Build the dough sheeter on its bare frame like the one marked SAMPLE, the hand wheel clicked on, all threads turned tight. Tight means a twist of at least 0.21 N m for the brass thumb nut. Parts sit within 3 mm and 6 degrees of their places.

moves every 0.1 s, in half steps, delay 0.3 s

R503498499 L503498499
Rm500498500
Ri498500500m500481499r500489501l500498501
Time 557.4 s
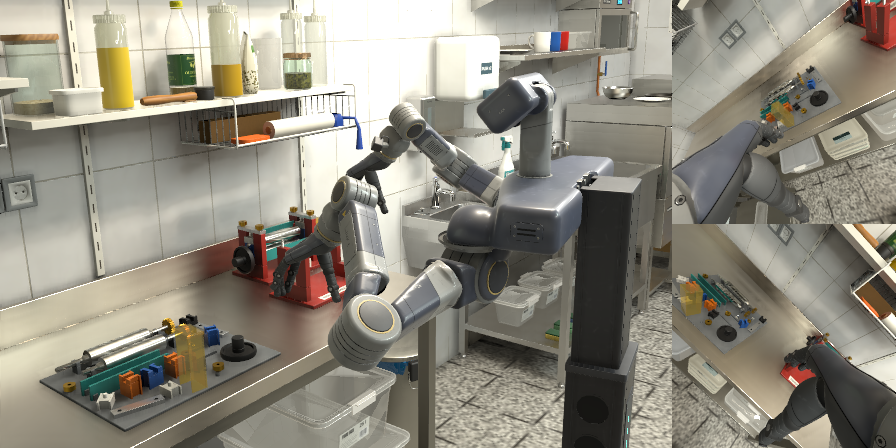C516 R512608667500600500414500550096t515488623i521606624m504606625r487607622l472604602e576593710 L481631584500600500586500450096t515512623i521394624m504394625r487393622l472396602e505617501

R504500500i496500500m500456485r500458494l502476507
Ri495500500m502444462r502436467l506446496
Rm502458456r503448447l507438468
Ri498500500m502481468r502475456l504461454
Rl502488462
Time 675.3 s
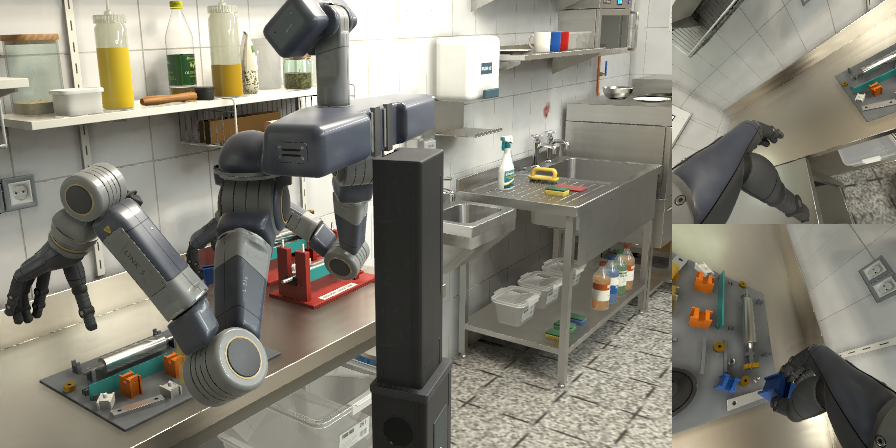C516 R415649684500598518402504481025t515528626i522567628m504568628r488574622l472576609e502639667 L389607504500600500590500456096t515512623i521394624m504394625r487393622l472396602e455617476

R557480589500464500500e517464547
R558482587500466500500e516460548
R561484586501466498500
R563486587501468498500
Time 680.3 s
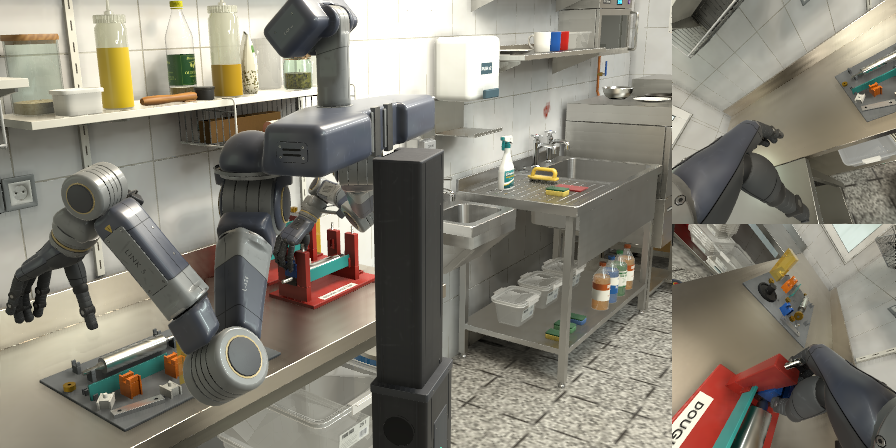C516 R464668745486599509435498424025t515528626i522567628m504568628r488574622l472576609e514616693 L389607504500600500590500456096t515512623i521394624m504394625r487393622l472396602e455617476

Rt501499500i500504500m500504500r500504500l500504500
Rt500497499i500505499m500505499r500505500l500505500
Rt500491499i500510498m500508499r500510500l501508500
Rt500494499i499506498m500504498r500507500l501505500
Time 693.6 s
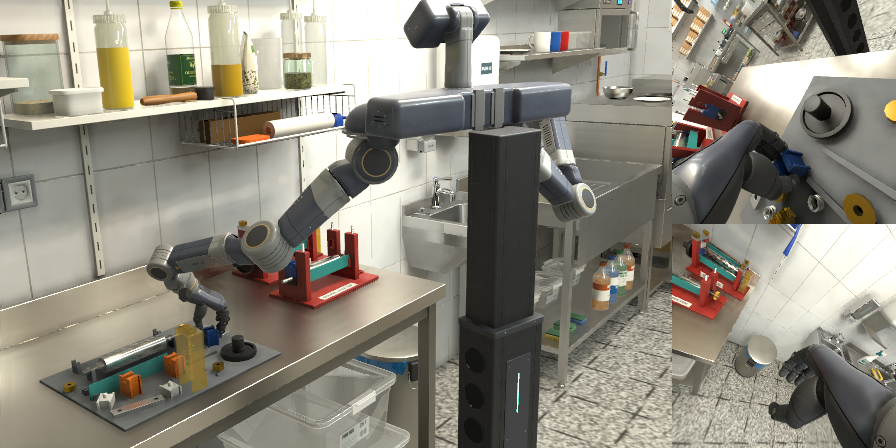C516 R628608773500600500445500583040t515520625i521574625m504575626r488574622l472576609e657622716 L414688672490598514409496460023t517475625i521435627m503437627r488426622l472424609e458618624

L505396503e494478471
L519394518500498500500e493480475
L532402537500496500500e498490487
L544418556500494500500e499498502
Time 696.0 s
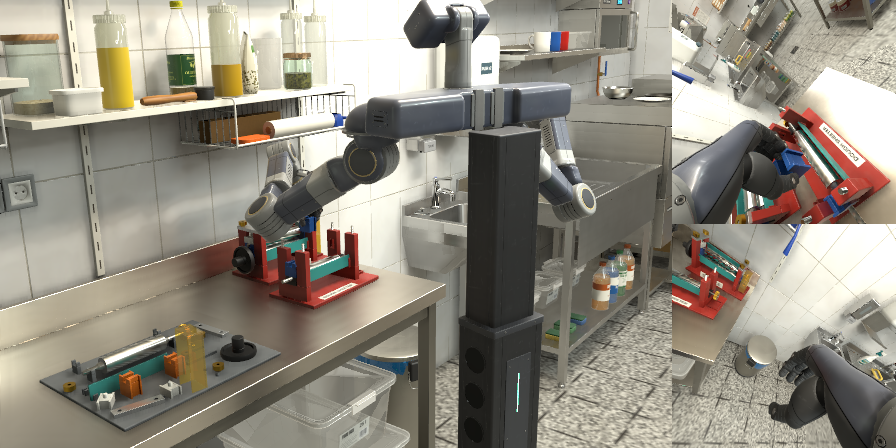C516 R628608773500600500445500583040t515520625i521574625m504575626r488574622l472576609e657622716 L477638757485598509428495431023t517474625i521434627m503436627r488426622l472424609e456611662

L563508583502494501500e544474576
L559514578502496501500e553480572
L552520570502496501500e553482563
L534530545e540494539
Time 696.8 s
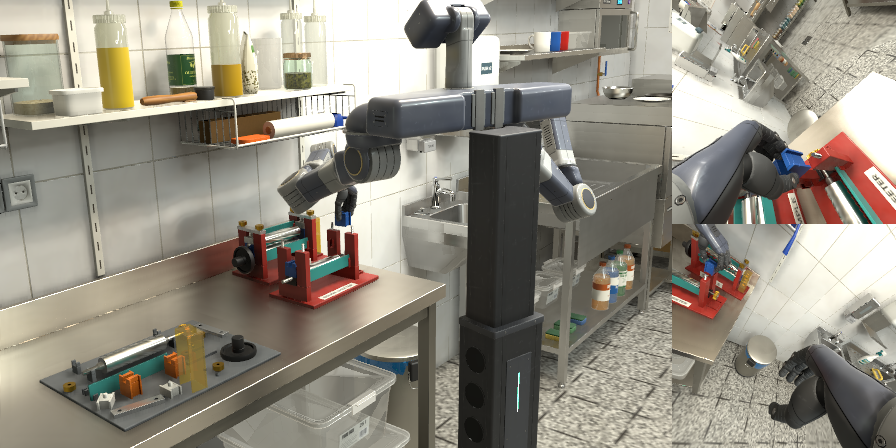C516 R629608773500600500445500583040t515520625i521574625m504575626r488574622l472576609e657622716 L502645789484598508435495425023t517473625i521434627m503436628r488426622l472424609e474603692

hold
hold
hold
L499496495
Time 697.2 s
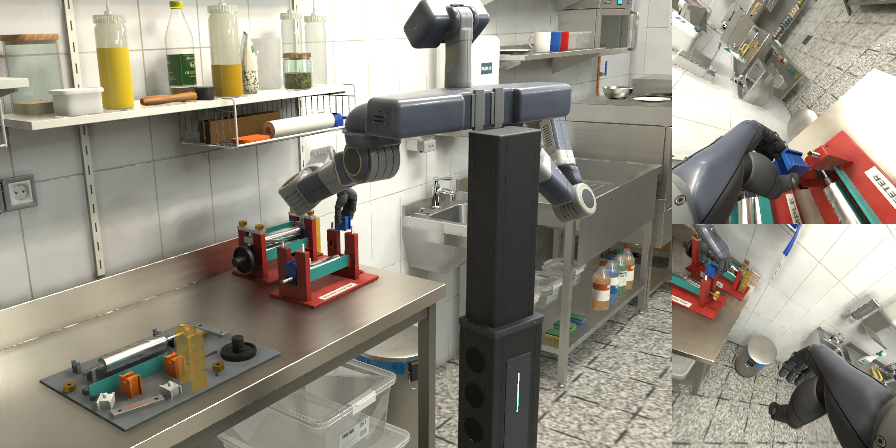C516 R628608773500600500445500583040t515520625i521574625m504575626r488574622l472576609e657622716 L502647790484598508435495425023t517473625i521434627m503436628r488426622l472424609e475604692

hold
hold
hold
hold
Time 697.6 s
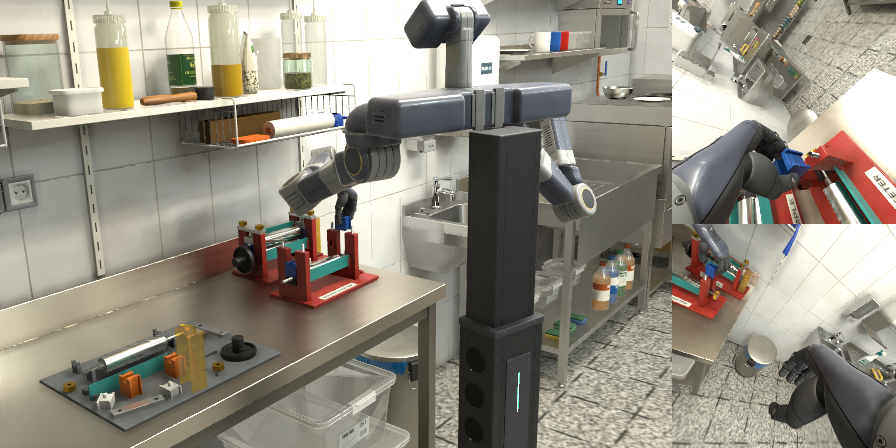C516 R628608773500600500445500583040t515520625i521574625m504575626r488574622l472576609e657622716 L502647790484598508434495425023t517473625i521434627m503436628r488426622l472424609e474604692

L500496496501502498500
L499498495504506498500
L495500493505510496500
L495504493504508498500
L499506495501504498500
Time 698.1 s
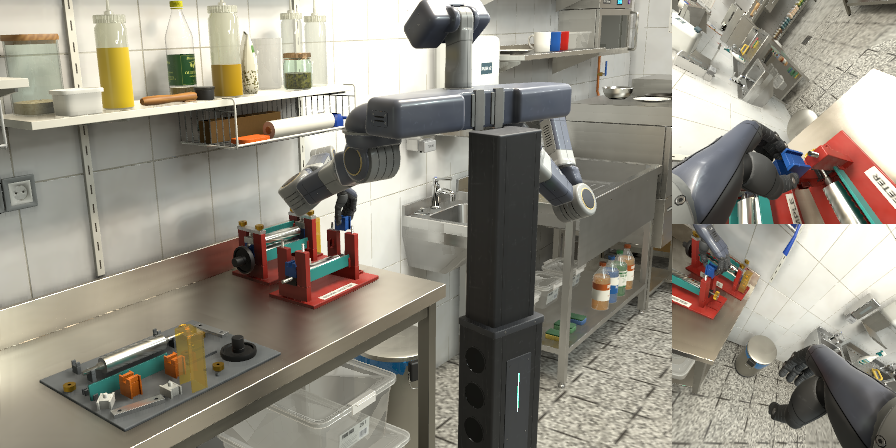C516 R628608773500600500445500583040t515520625i521574625m504575626r488574622l472576609e657622716 L502647789484598508434496425023t517473625i521434627m503436628r488426622l472424609e474604692

L500506496
L502506497
L499506497
L500508496
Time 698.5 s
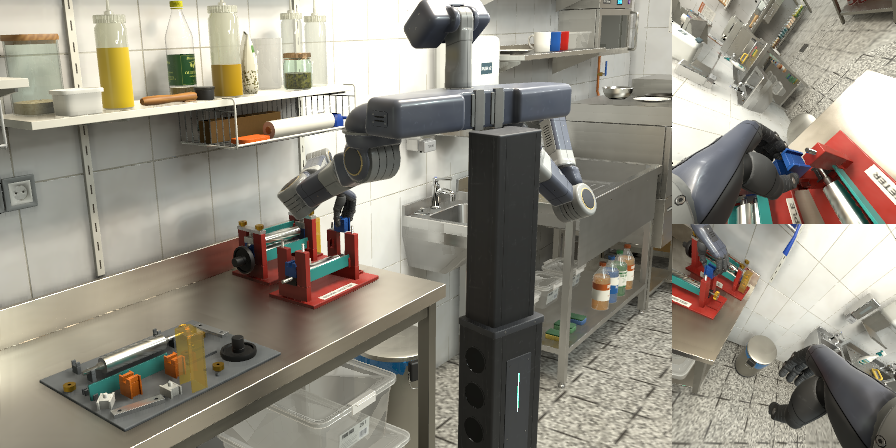C516 R628608773500600500445500583040t515520625i521574625m504575626r488574622l472576609e657622716 L501649789486598511430499429023t517473625i521434627m503436628r488426622l472424609e474606691

hold
hold
hold
hold
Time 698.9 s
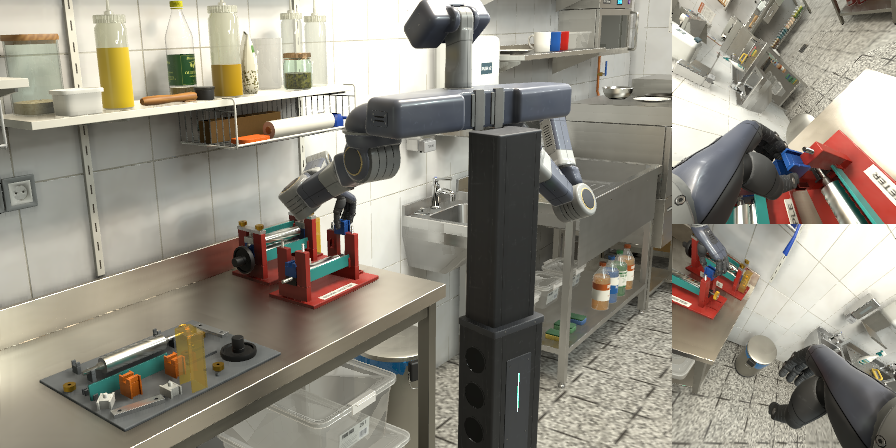C516 R628608773500600500445500583040t515520625i521574625m504575626r488574622l472576609e657622716 L501651789487598511430499429023t517473625i521434627m503436628r488426622l472424609e474607691

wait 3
L500514496
L499534495
L500546493503498499500
L500546496
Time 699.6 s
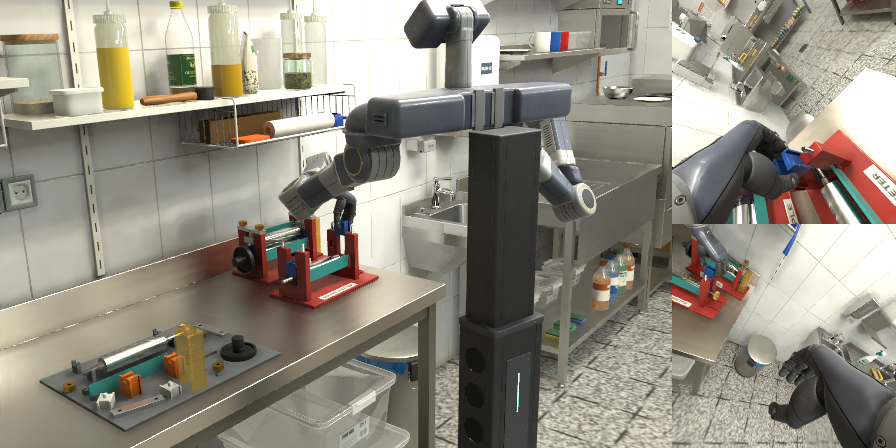C516 R628608773500600500445500583040t515520625i521574625m504575626r488574622l472576609e657622716 L501651789487598511430499429023t517473625i521434627m503436628r488426622l472424609e474607691

L500544496
L500540496
L500532496500498500500
L500522496
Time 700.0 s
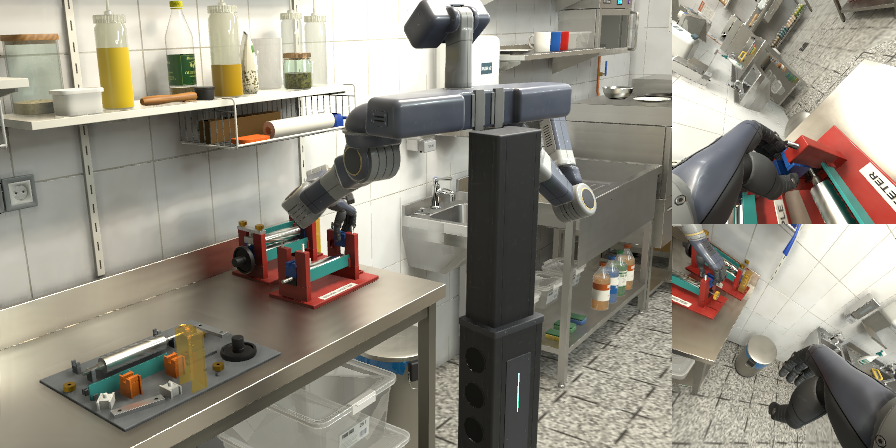C516 R628608773500600500445500583040t515520625i521574625m504575626r488574622l472576609e657622716 L501662789487598512431500428023t517473625i521434627m503435628r488426622l472424609e476611689

L500510496
hold
hold
hold
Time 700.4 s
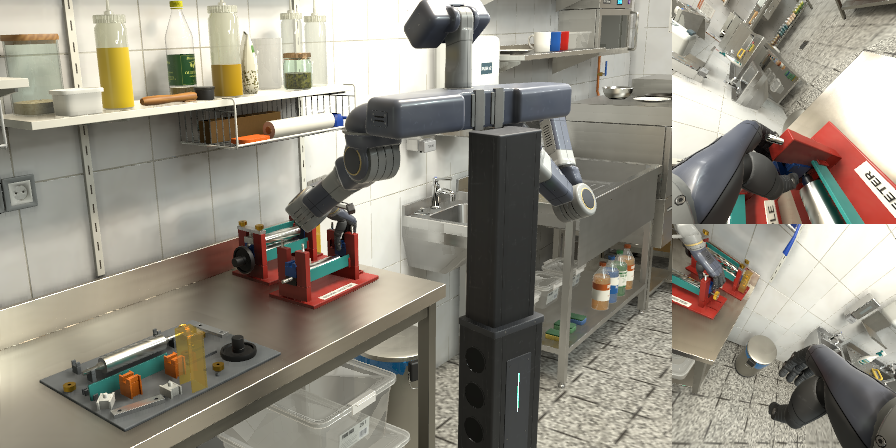C516 R628608773500600500445500583040t515520625i521574625m504575626r488574622l472576609e657622716 L501668789487598512431499428023t517473625i521434627m503435628r488426622l472424609e479614689

L500498496t498498500i500505499m500506498
Lt501500500i500501500m500501500
Lt500501500i500498500m500498500r500498500l500498500
Lt500501500i500497500m500497500r500497500l500497500
Lt500502499i500496499m500496499r500495500l500495500
Lt500506499i500492499m500492499r500492500l500492500
Lt499513499i500487499m501486498r500485500l501489500
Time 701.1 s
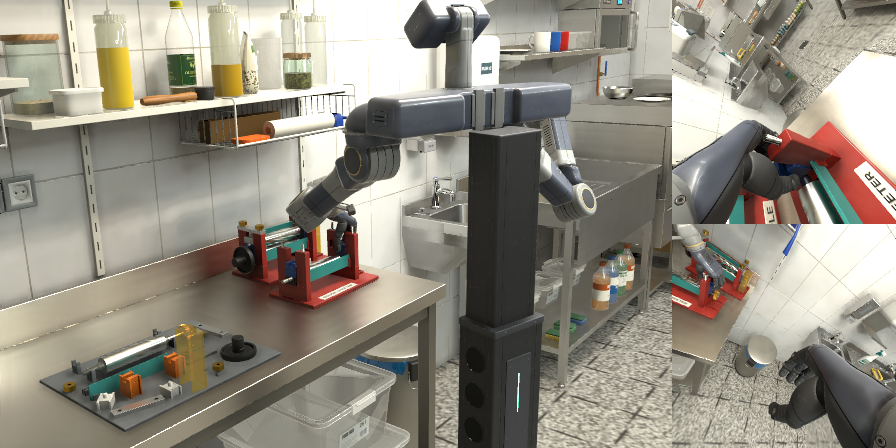C516 R628608773500600500445500583040t515520625i521574625m504575626r488574622l472576609e657622716 L501669789487598512431500428027t517476626i522433627m503434628r488426622l472424609e479614689

Lt499509499i500490499r500489500
Lm501494499r500496500l501498500
Lr500503500l499500500
L499482497t499500500i499500500r500506500l499501500
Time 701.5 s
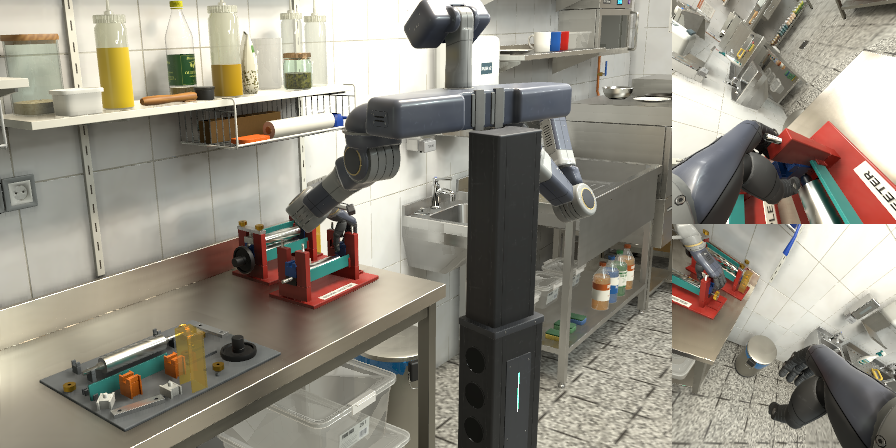C516 R628608773500600500445500583040t515520625i521574625m504575626r488574622l472576609e657622716 L501669789487598512431500427041t516482625i522425626m503426627r488416622l472414609e479614689

L499456497r500507500l499503500e487482502
L499430495i500501500r500506500l500504499e477472503
L499410495i500501500l500506500e476466505
L488408484500498500500l499499499e471470497
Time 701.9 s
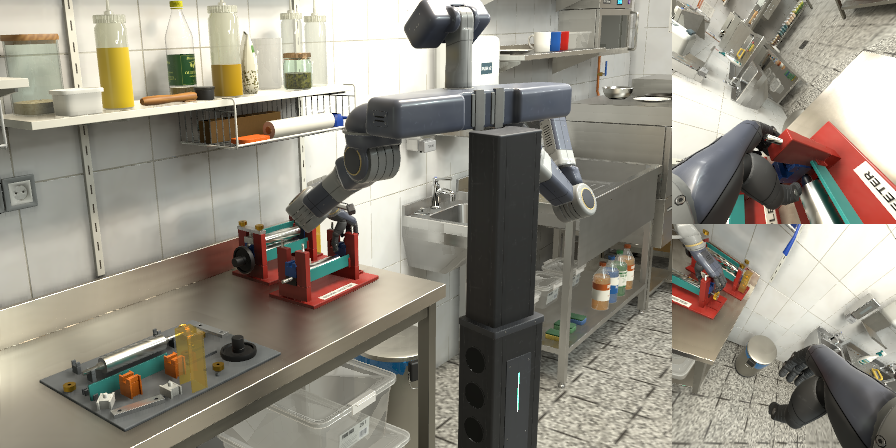C516 R628608773500600500445500583040t515520625i521574625m504575626r488574622l472576609e657622716 L501667789487598512431500427052t516487624i521419625m504420626r488414622l473413610e479614689

L467420462500494500500l499499499
L447442439499490497500
L435462425499484497500l500500499
L429480419497480498500
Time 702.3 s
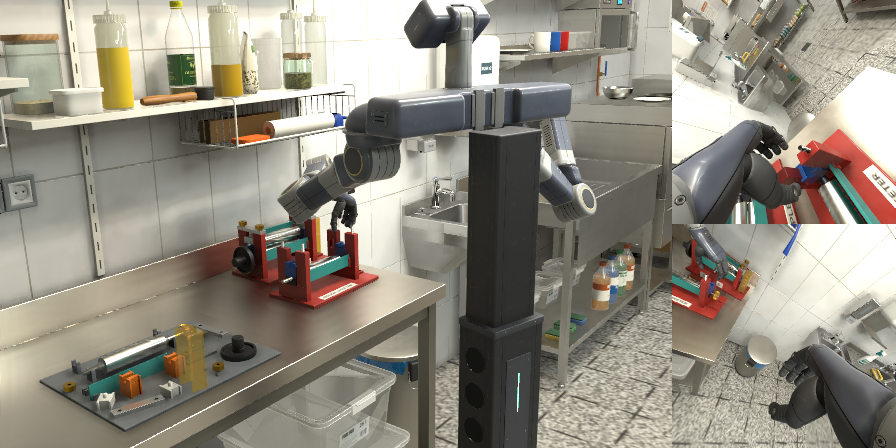C516 R628608773500600500445500583040t515520625i521574625m504575626r488574622l472576609e657622716 L500650788486598512432500427052t515487624i521420625m504420626r488420622l473420610e473607689

L427488418497478498500e463518428
L429494419498476496500e468518424
L430498422499476497500
L428502421498474499500
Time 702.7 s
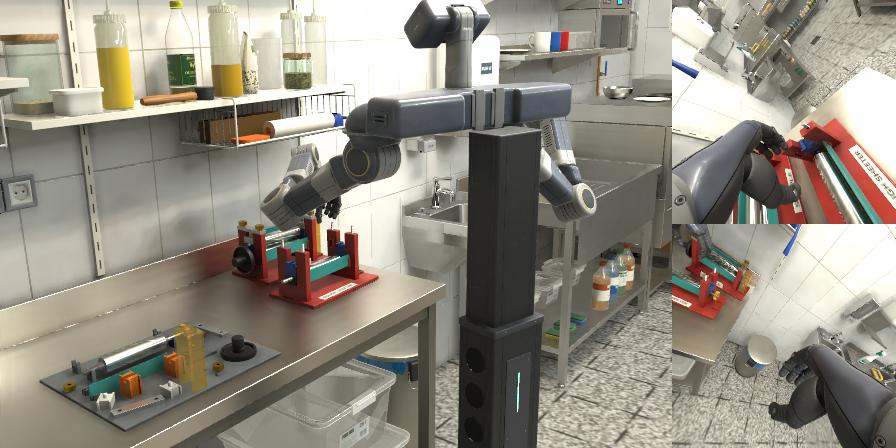C516 R628608773500600500445500583040t515520625i521574625m504575626r488574622l472576609e657622716 L487641773486599510440500420052t515487624i521420625m504420626r488420622l472418609e463610676

L429504419497472498500
L429506419498472496500
L428508421498472496500e503520428
L428508421498470496500e505516431
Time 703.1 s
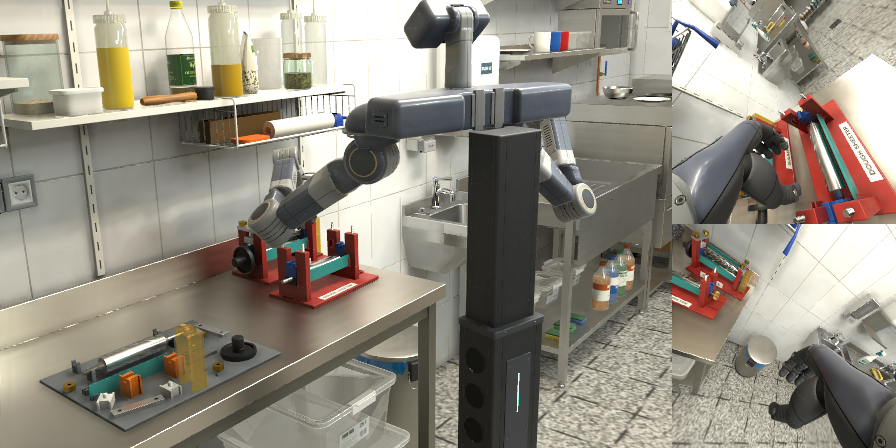C516 R628608773500600500445500583040t515520625i521574625m504575626r488574622l472576609e657622716 L471641757486599507456500410052t515487624i521420625m504420626r488420622l472418609e458616658

L428510421499470497500e510518434
L429512419499470497500e517520438
L431512420499468497500e522518443
L430514422499468497500e523516449
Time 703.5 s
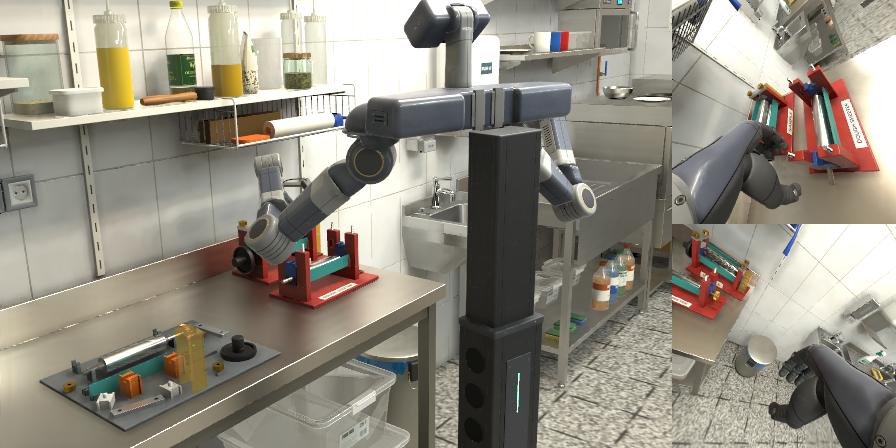C516 R628608773500600500445500583040t515520625i521574625m504575626r488574622l472576609e657622716 L455642739488599503477500403052t515487624i521420625m504420626r488420622l472418609e458621642

L428516421499468497500e522516455
L428516421500468496500e522514457
L430516422500468496500
L431518420499468497500
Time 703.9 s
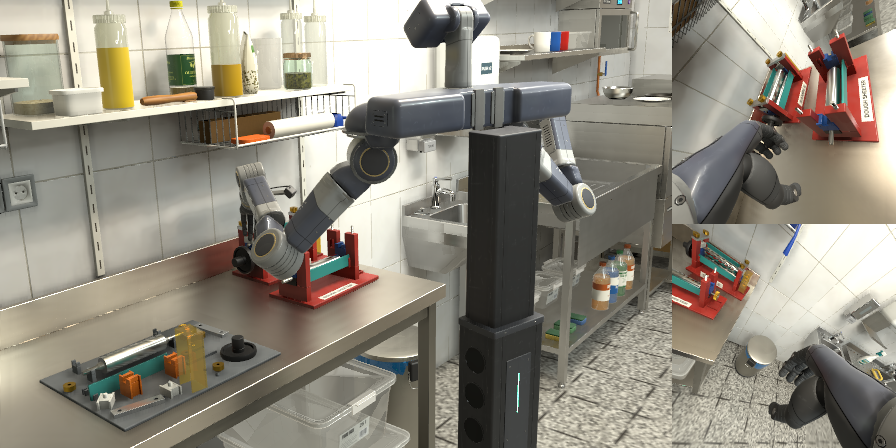C516 R628608773500600500445500583040t515520625i521574625m504575626r488574622l472576609e657622716 L440645723490600500501501400052t515487624i521420625m504420626r488420622l472418609e463625629

L431518420499470497500
L430520422501470498500
L430520422501470498500e512500475
L431522420499470497500
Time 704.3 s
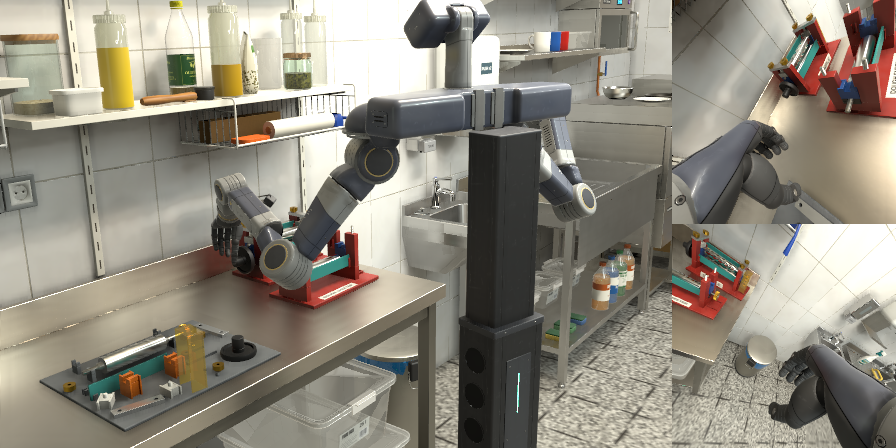C516 R628608773500600500445500583040t515520625i521574625m504575626r488574622l472576609e657622716 L424649706494600499525500403052t515487624i521420625m504420626r488420622l472418609e468628620

L430524422501472498500
L431526423501474498500
L431526423501474498500
L432528421501474498500e495490485
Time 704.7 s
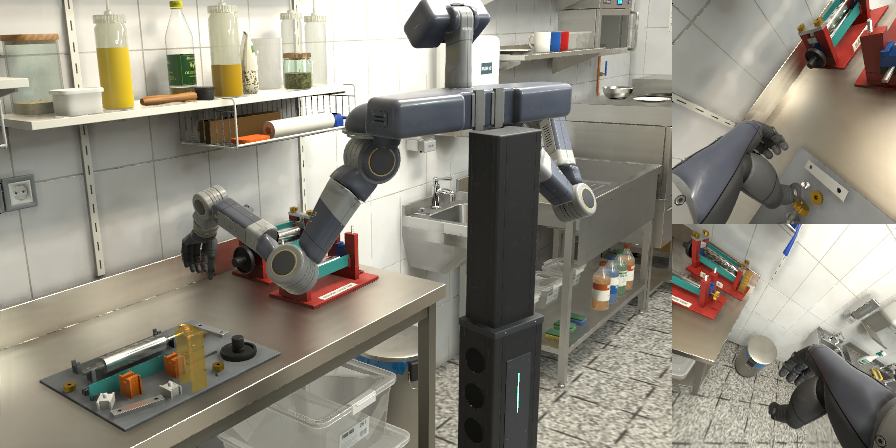C516 R628608773500600500445500583040t515520625i521574625m504575626r488574622l472576609e657622716 L408654689496600498546500411052t515487624i521420625m504420626r488420622l472418609e472629615

L434530422503476499500e491488488
L435532425503478499500e488486493
L434536427501480498500
L439542430500484500500
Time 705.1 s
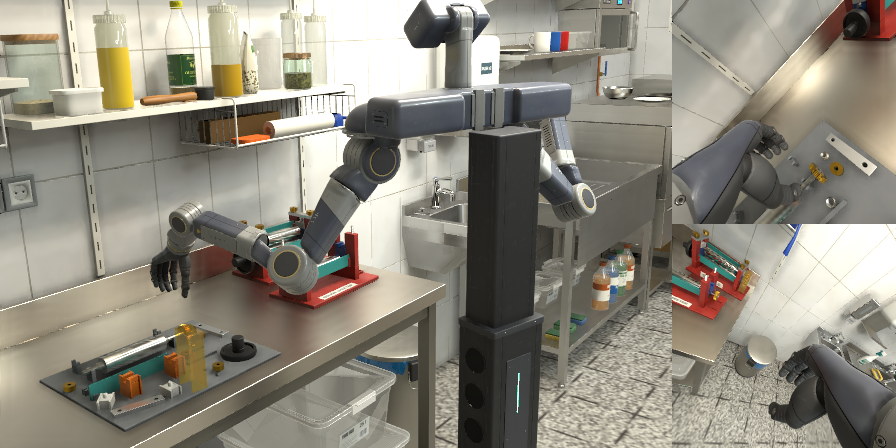C516 R628608773500600500445500583040t515520625i521574625m504575626r488574622l472576609e657622716 L393660672499600499563500422052t515487624i521420625m504420626r488420622l472418609e472628612

L444548437501490503500
L458550453
L478546474500498500500
L494532490
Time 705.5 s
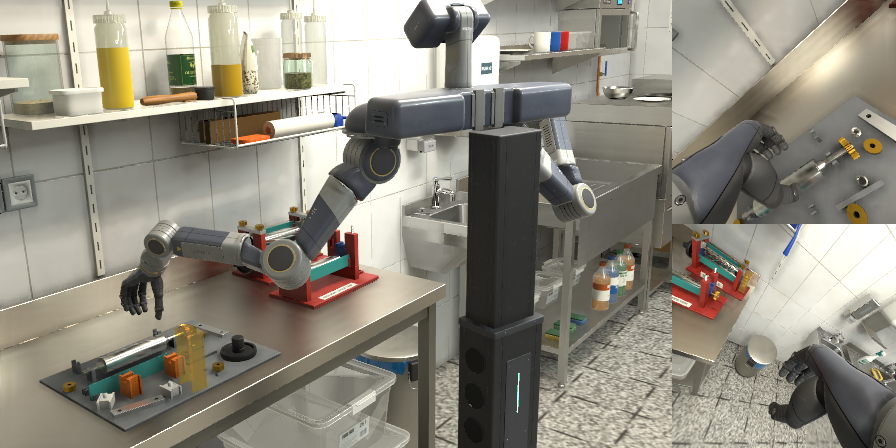C516 R628608772500600500445500583040t515520625i521574625m504575626r488574622l472576609e657622716 L378668657501600500574499432052t515487624i521420625m504420626r488420622l472418609e468625612

L500514496499500502500
hold
hold
hold
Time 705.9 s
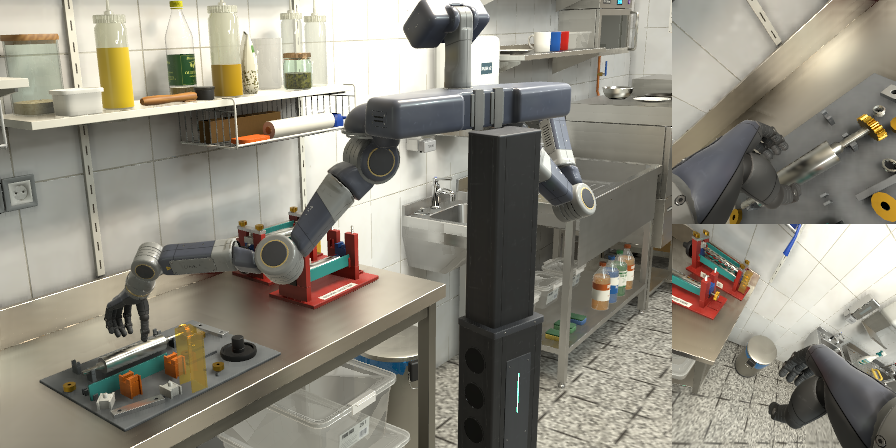C516 R628608772500600500445500583040t515520625i521574625m504575626r488574622l472576609e657622716 L372678650501600500575500434052t515487624i521420625m504420626r488420622l472418609e465623615

hold
L502498501
L503498502
L503500502
hold
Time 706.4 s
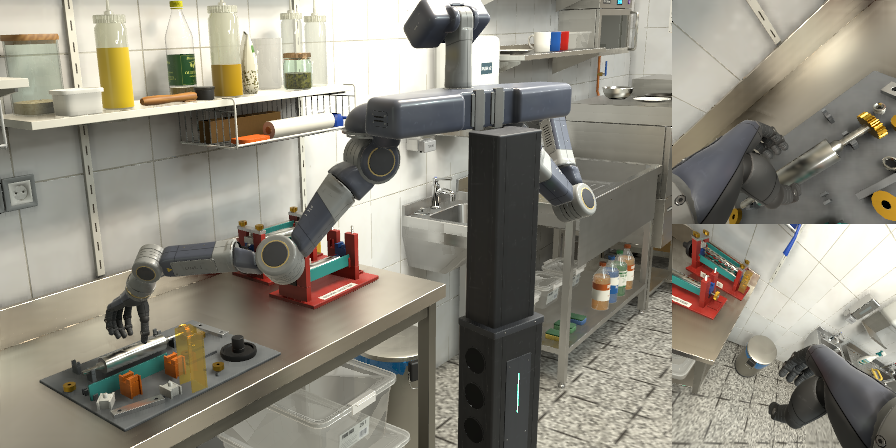C516 R628608772500600500445500583040t515520625i521574625m504575626r488574622l472576609e657622716 L372679650500600500575500434052t515487624i521420625m504420626r488420622l472418609e465623614

hold
hold
L504514498
L504530498
L504536498501500498500
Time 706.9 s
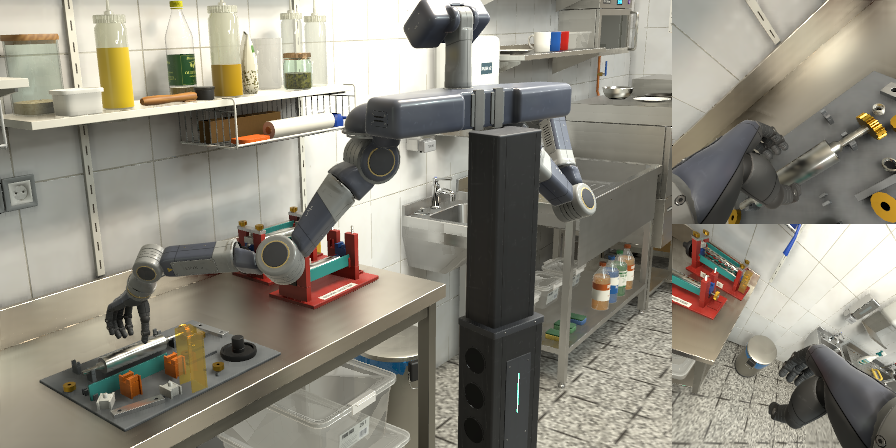C516 R628608773500600500445500583040t515520625i521574625m504575626r488574622l472576609e657622716 L372679650500600500575500434052t515487624i521420625m504420626r488420622l472418609e465623615

L501534498
L501528498
L503522499
hold
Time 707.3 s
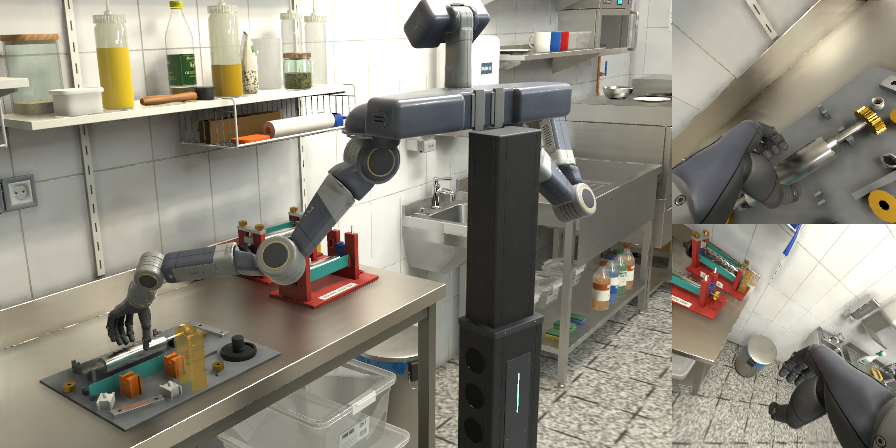C516 R628608773500600500445500583040t515520625i521574625m504575626r488574622l472576609e657622716 L373684650500600500575500434052t515487624i521420625m504420626r488420622l472418609e465624616

L503502499
hold
hold
Lt500496500i500504500m500505500r500504500l500505500
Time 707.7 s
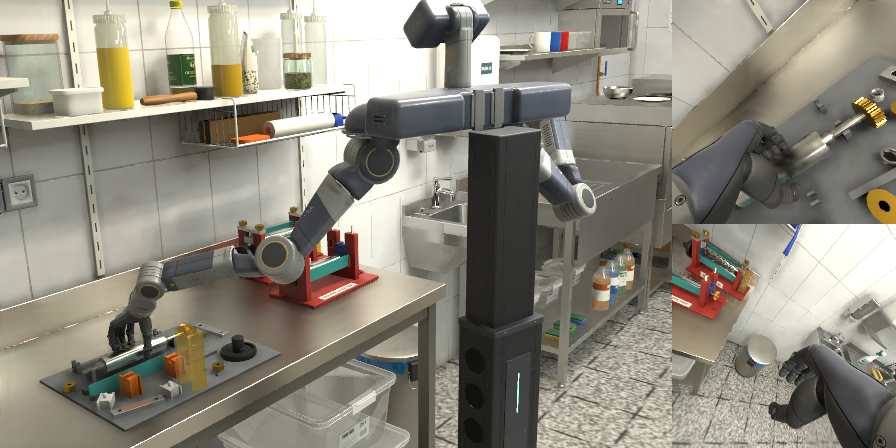C516 R628608773500600500445500583040t515520625i521574625m504575626r488574622l472576609e657622716 L373689650501600500575500434052t515487624i521420625m504420626r488420622l472418609e465624618

Lt500495500i500505500m500506500r500505500l500506500
Lt500495500i500505500r500505500l500506500
Lt500496500i500505500m500506500r500505500l500506500
Lt500496500i500505500m500506500r500505500l500506500
Lt500496500i500505500m500503500r500506500l500505500
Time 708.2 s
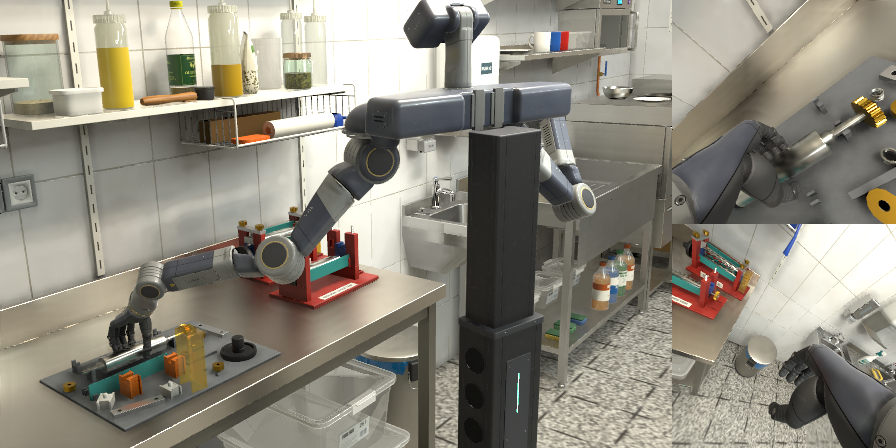C516 R628608773500600500445500583040t515520625i521574625m504575626r488574622l472576609e657622716 L373689650501600500575500434044t515483624i521424625m504424626r488423622l472423609e465624618

Lt500496500i500500499m500500499r500506500l500505500
Lt501491499i500505499m500504499r500502499
Lt502473492i500514496m500509497r500505499
Lt504457482i499524493m500514495r500507498
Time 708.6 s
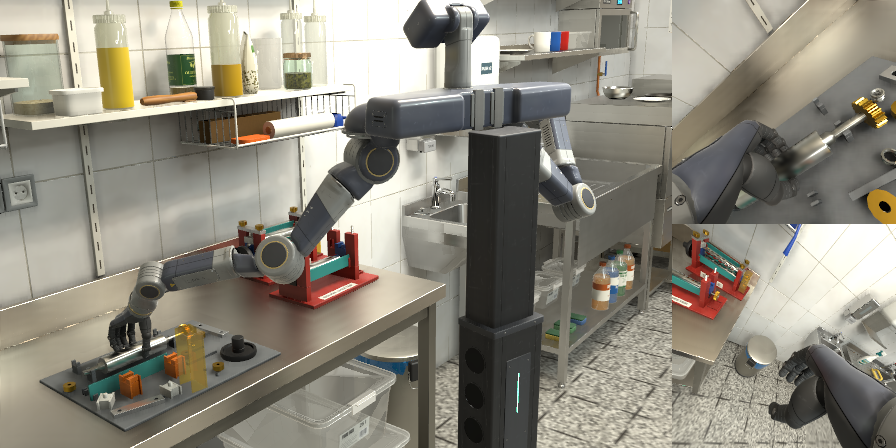C516 R628608773500600500445500583040t515520625i521574625m504575626r488574622l472576609e657622716 L373689650501600500575500434037t515480625i521428626m504428626r488429622l472429609e465624618

L501494498t505455479i499525492m500515495l501503500
L501468498t505455479i499527491m501516494r501508498
L503438499e505494475
L507410504m501517494l500504499e506492469
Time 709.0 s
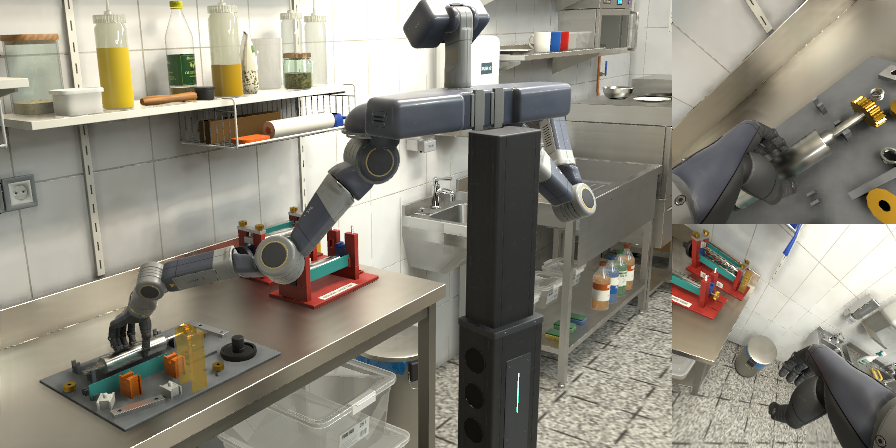C516 R628608773500600500445500583040t515520625i521574625m504575626r488574622l472576609e657622716 L373689650501600500575500434033t515477624i521429625m504429625r487429622l472431609e465624618

L517392515r501508498e507492472
L530392529e509496477
L542402543e512502484
L553418556e512506491
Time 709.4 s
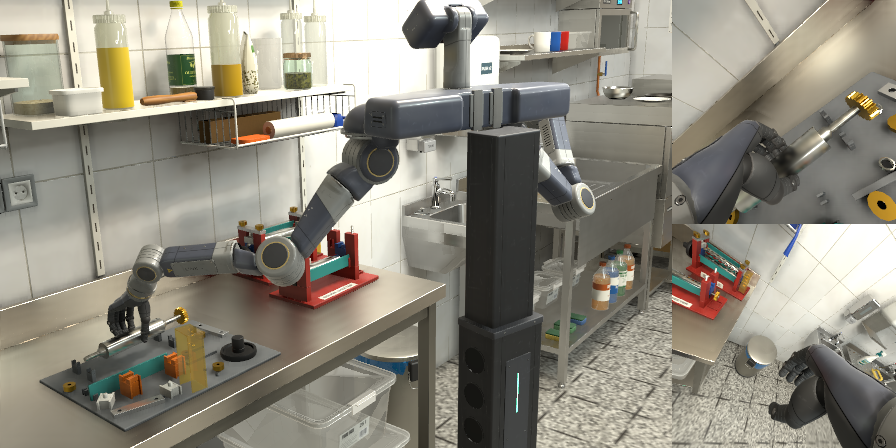C516 R627608772500600500445500583040t515520625i521574625m504575626r488574622l472576609e657622716 L373676651501600500575500434032t518476624i520428625m504429625r488430622l473434609e466623614

L560428565t501456479i500528490r500507498e510508499
L564440569e510510503
L569448572e507512508
L572456574t500456479e505512515
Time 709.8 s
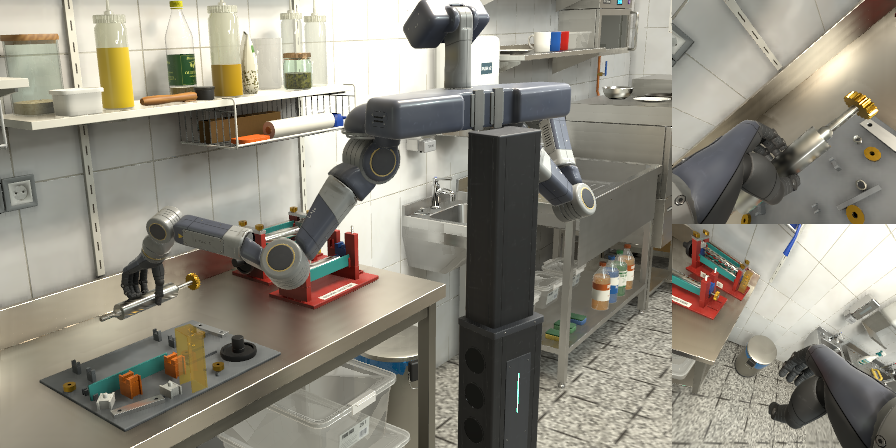C516 R628608772500600500445500583040t515520625i521574625m504575626r488574622l472576609e657622716 L383657661500600500575500434032t518476624i520428625m504430625r488431622l472435608e468624610

L572460574e502510517
L573466577e499508522
L575472578e495508525
L575476578t499456479l501501500e493506528
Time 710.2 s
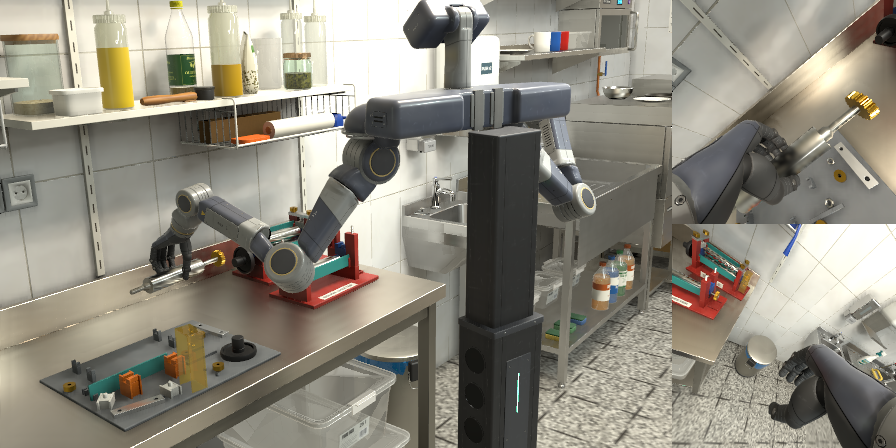C516 R628608773500600500445500583040t515520625i521574625m504575626r488574622l472576609e657622716 L397648676500600500575500434032t518477624i522429625m504430625r487431622l472435608e470627612

L575480578500500500500e490504533
L573482577e488502537
L573484577e483498541
L575486578e482498547
